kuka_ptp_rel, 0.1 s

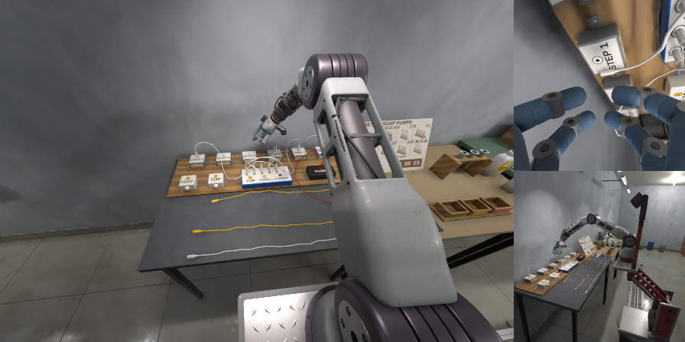R joints 2 61 64 -136 -50 -13, 997 100 174, 23 52 -82, -95 31 -7, 22, tips 18 -19 131, 18 19 130, -18 13 146, -18 -13 147. Torso joints 517. Base. Head -6 45. Camera 231 182 692, 71 -7 -70, -10 -100 0

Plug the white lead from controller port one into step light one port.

PTP_REL {A1 -0.61, A2 -1.54, A3 2.49, A4 -0.66, A5 2.49, A6 -3.27}
GRIP(22.4)
